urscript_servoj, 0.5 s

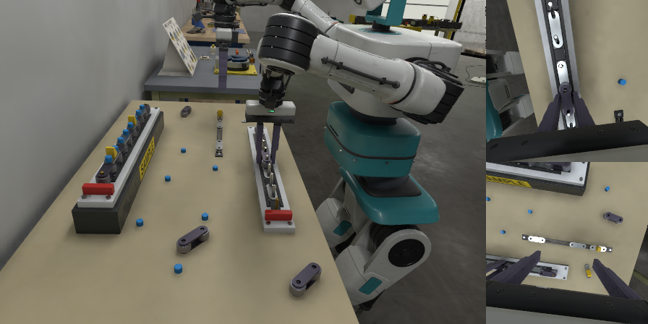R joints 133 48 -121 100 -63 88 -137, 449 -268 186, 0 0 -100, 0 -100 0, 128. L joints 108 11 -108 114 -79 70 8, 321 -1 34, 0 0 -100, 100 -1 0, 29. Torso joints 339. Base. Camera 454 874 479, -7 -88 -46, -100 5 5
servoj([2.3152, 0.8418, -2.1199, 1.7377, -1.1004, 1.5415, -2.3873]) # right
rq_move(0) # right
servoj([1.8790, 0.1954, -1.8851, 1.9970, -1.3833, 1.2215, 0.1437]) # left
rq_move(197) # left
set_torso([0.339])
set_base([0.000, 0.000, 0.0000])

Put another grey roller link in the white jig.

servoj([2.3162, 0.8423, -2.1197, 1.7391, -1.1003, 1.5417, -2.3864]) # right
servoj([1.9166, 0.2179, -1.8399, 2.0026, -1.3292, 1.2608, 0.1243]) # left
rq_move(198) # left
set_base([0.000, 0.000, -0.0003])
